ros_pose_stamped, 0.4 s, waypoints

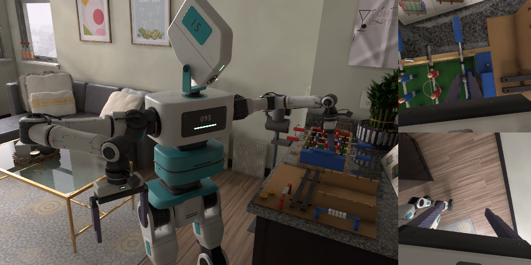R 287 -390 78, 0 0 -100, 0 -100 0, 128. L 265 683 75, 17 9 -98, 47 -88 0, 20. Base. Camera 1029 -631 655, -78 53 -34, 56 83 2
right_pose: {position: {x: 0.2871, y: -0.3895, z: 0.0777}, orientation: {x: 1.000, y: 0.000, z: 0.000, w: 0.000}}
right_gripper: {position: 0.1280}
left_pose: {position: {x: 0.2647, y: 0.6831, z: 0.0749}, orientation: {x: -0.965, y: -0.244, z: -0.096, w: 0.025}}
left_gripper: {position: 0.0202}
base: {forward: 0.0000, left: 0.0000, turn_left: 0.000}

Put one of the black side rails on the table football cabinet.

right_pose: {position: {x: 0.2869, y: -0.3905, z: 0.0775}, orientation: {x: 1.000, y: 0.000, z: 0.000, w: 0.000}}
left_pose: {position: {x: 0.2647, y: 0.6831, z: 0.0829}, orientation: {x: -0.964, y: -0.245, z: -0.101, w: 0.024}}
left_gripper: {position: 0.0280}
base: {forward: 0.0000, left: 0.0000, turn_left: -0.001}
